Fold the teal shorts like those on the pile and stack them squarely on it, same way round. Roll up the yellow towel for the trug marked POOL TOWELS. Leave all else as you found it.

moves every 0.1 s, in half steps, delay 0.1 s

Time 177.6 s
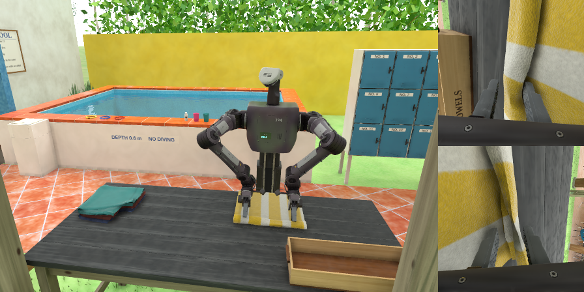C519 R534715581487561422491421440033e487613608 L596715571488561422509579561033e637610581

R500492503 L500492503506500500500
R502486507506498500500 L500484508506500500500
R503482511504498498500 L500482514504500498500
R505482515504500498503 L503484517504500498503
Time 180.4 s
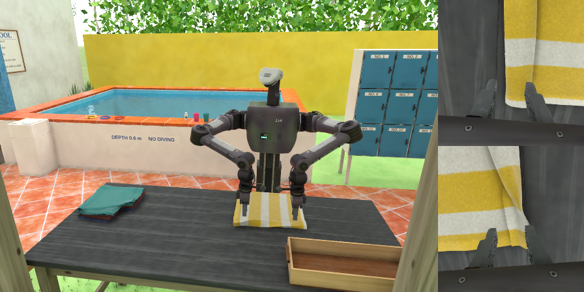C519 R533705577500600500485500401036e476610615 L595704568500600500516500599037e657598585

R484528482514500497500
R484526482513500498500e526502481
R484524482513500498500e532494478
R484522482513500498500e532498481
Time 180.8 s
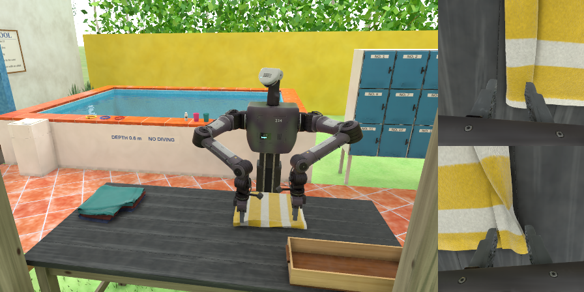C519 R529711573502599511485511402036e479612612 L595705567500600500516500599037e657598585

R491522489
R497522497
R500520503
R500520503
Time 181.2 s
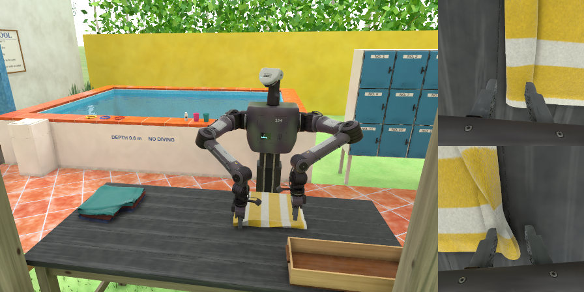C519 R528716570502599515485516402036e484612610 L595705567500600500516500599037e657598585

R500520503
R500518503
R500510503
R500506503500500500496
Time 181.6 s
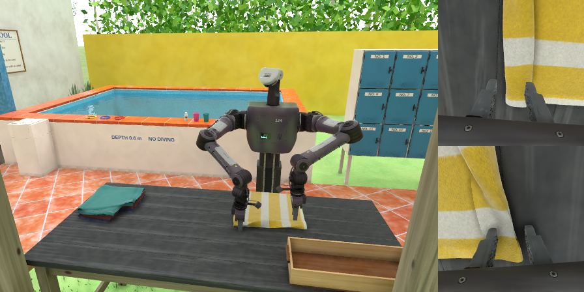C519 R528720570502599515485515402036e485615609 L595704568500600500516500599037e657597585

R500506503503500500500
R500506503506500500500 L500500500
R500506506
R500506508506500500496
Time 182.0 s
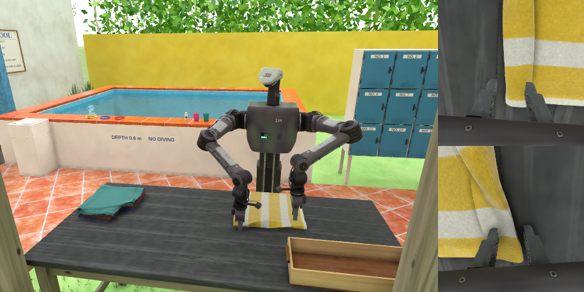C519 R528720570502599517485517403032e486615609 L595705568500600500516500599037e657598585

R500506511506500500500
R502506513506500500496
R502506516507500498500
R502506516507500498496
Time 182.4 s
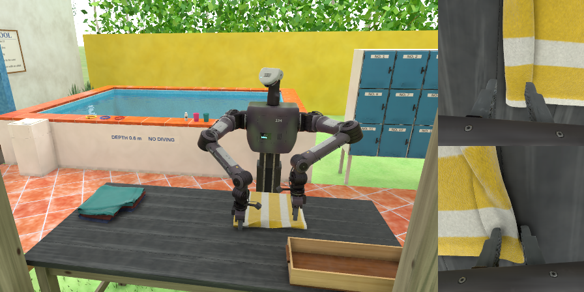C519 R528720570503598519485520403025e487615608 L595705567500600500516500599037e657598585

R502506518510500498500
R502504518510500498496
R502504521
R502502518503500500496
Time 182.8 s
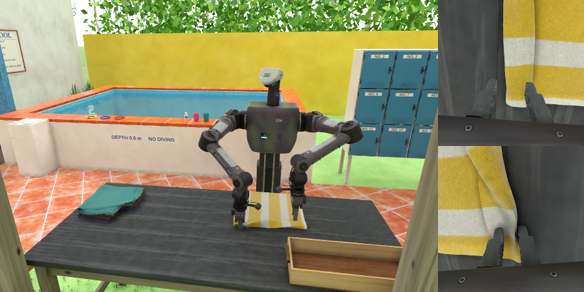C519 R528720572504597524485524404018e488616608 L595705567500600500516500599037e657598585

hold
R500502508500500500496
R500498506496500502500
R499494504490500502497
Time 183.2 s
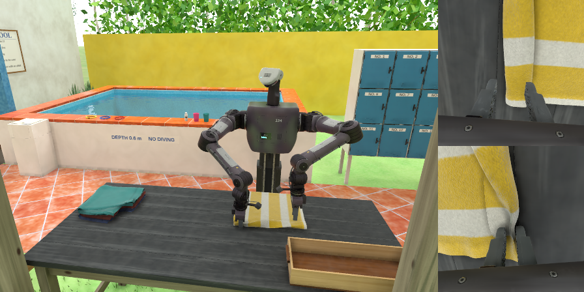C519 R529720574504597524485524404013e487616608 L595705568500600500516500599037e657598585

R499492504484500502500
R499490504483500503497
R499488504483500503500
R500488503482500502497
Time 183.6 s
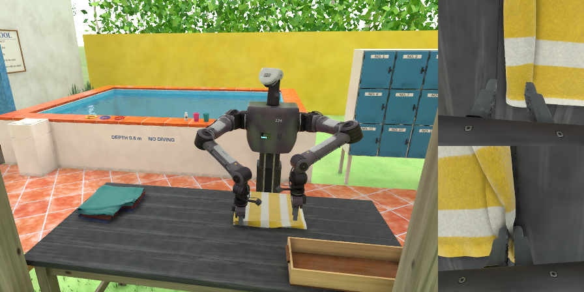C519 R528718574501599513485513402007e482614611 L595705568500600500516500599037e657598585

R500488503482500502500
R503488503482500502500
R502490504480500503500
R502490504480500503500
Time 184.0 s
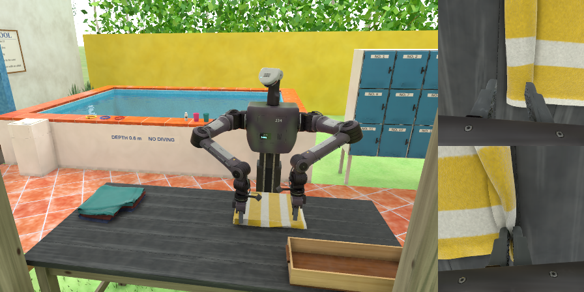C519 R529715575500600499485499401005e477613614 L595705567500600500516500599037e657598585

R500490506480500503506
R499490504479500502500
R502490504479500502500e488492510
R502488507477500504500
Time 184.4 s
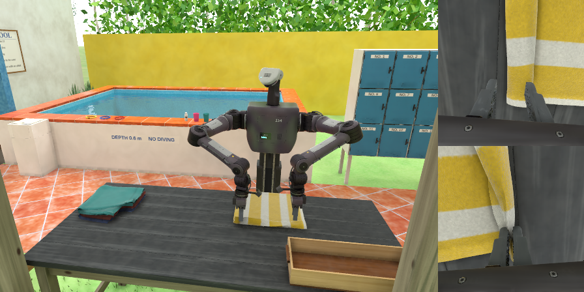C519 R528714575498599484485484402005e473612618 L595705567500600500516500599037e657598585

R502488507477500504500
R500492508480500503500
R500494508480500503500
R502494507477500504500
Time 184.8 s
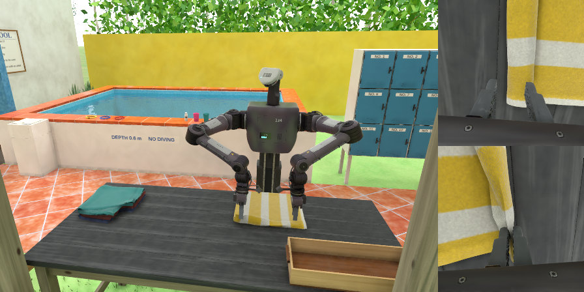C519 R529712576495595469486468406005e470611620 L595705568500600500516500599037e657598585

R502496510477500504500
R502496510477500504500
R502498510477500504500
R503500511477500504500
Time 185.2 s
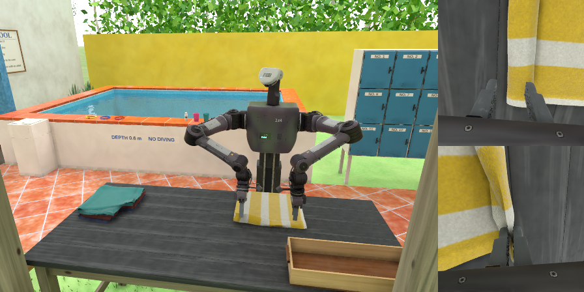C519 R529711578493588453487453413005e468612623 L595705567500600500516500599037e657598585

R503500511476500502500e499504501
R502502513477500504500e503500497
R505502513480500503500
R505504515483500503500
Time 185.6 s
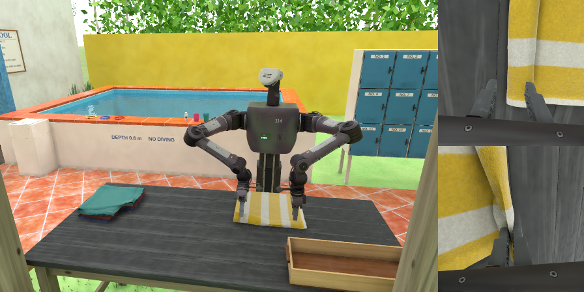C519 R529711580490579439488438422005e467614623 L595704567500600500515500599037e657598585

R503504517487500502500
R502506516492500500500
R503512514494500500500
R503518517496500502500
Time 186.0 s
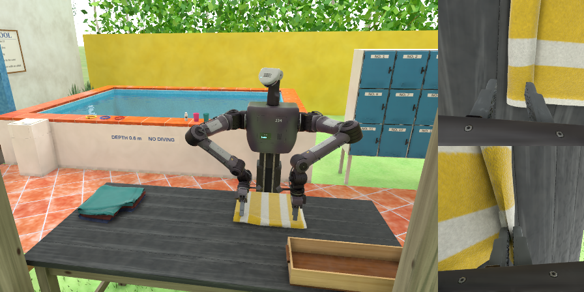C519 R530713584489573433489432428005e470612620 L595705568500600500516500599037e657598585

R502520518496500502500
R502520516
R502512510
R500504506
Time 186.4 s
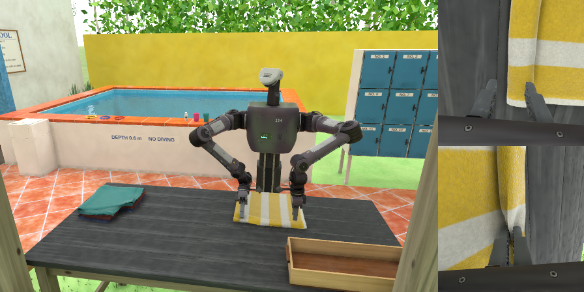C519 R530717586489572431489430429005e476612615 L595705567500600500516500599037e657598585

hold
hold
R501500501500500500513
hold
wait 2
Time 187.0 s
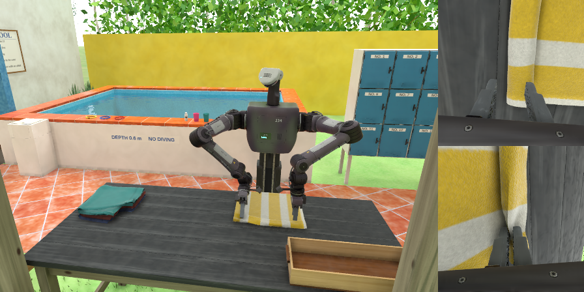C519 R530718587489572431489430429005e477612615 L595705568500600500516500599037e657598585

R500500503
hold
R500502503503498500508
R499498499
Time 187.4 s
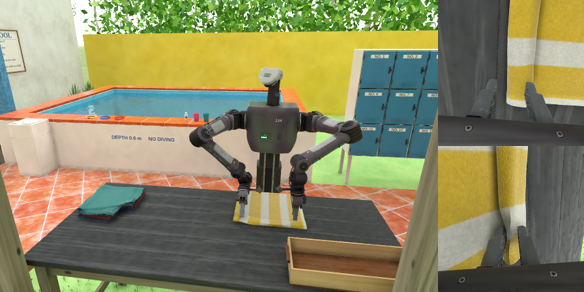C519 R530717586489571431489430430017e477612615 L595705567500600500515500599037e657598585

R497500497504500498510
R497498494
R500498500506500500500
R500490503506500500500
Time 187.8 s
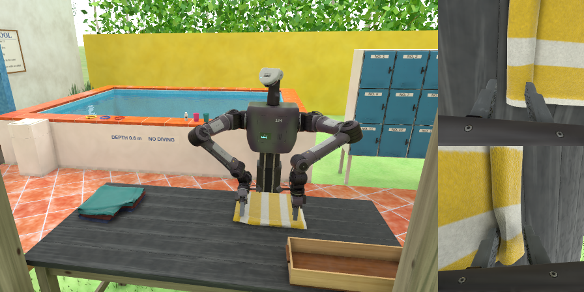C519 R530716585489572432489431429034e474611616 L595705568500600500516500599037e657598585

R499484507504500498500
R500482511504500498500
R505482513504500498500
R503484514504500501500
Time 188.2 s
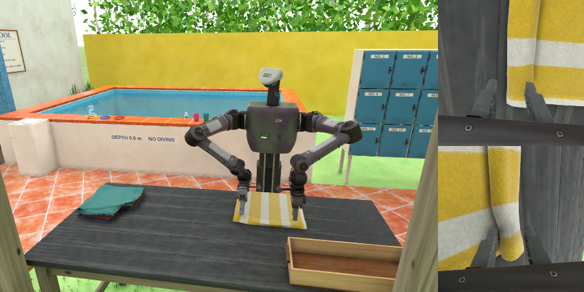C519 R530713586490575435488434426034e469613621 L595705567500600500516500599037e657598585

R503486508508500500500
R503486500516500498500
R498486496520500497500
R497486494523500496500
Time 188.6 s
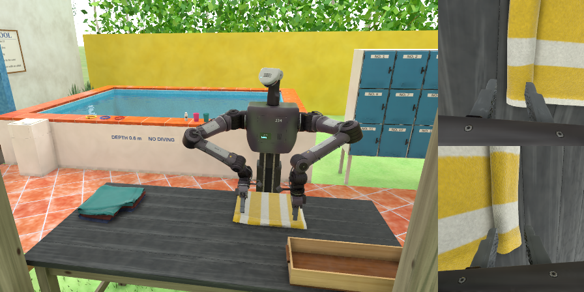C519 R531710588491580440488440421034e464620629 L595705568500600500516500599037e657598585

R500484494523500496500
R500484497523500496500
R498484496521500498500
R500486494521500498500
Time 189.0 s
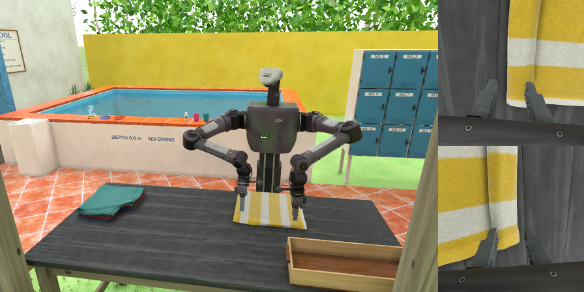C519 R530707586494589455487455412034e464621629 L595705567500600500516500599037e657598585

R501488493524500498500
R498494490528500496500
R498498487530500495500e516486480
R498500487530500495500e523478472
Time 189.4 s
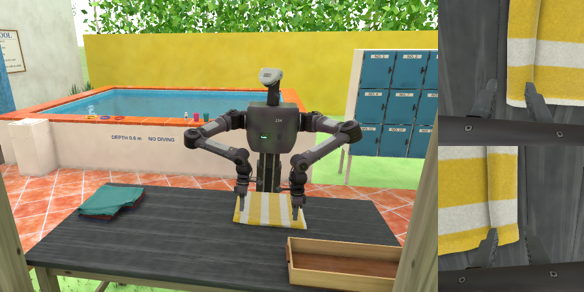C519 R530705584496596473486472405034e466618626 L595705568500600500516500599037e657598585

R500500486530500495500e524470468
R500500486530500495500e529472466
R498498490523500496500e526480472
hold
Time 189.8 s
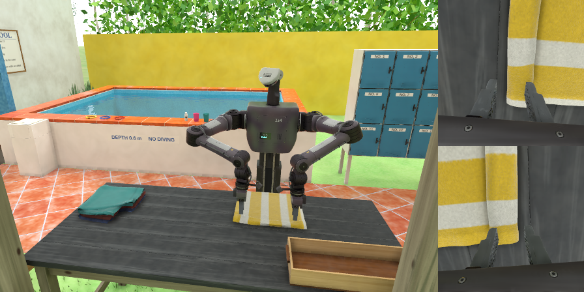C519 R530705581500600495485495401034e470612620 L595705567500600500516500599037e657598585

hold
R500498503500500500500
hold
hold
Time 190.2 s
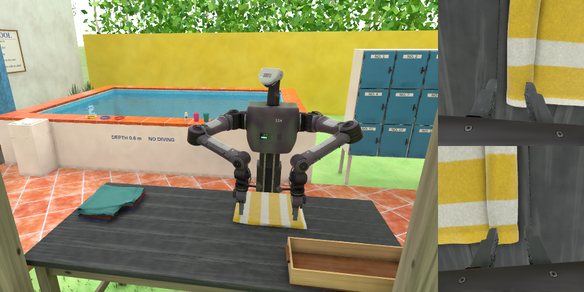C519 R529705580500600500485500401034e472611618 L595705568500600500516500599037e657598585

B496500500
B484501500
B469502501
B459503501
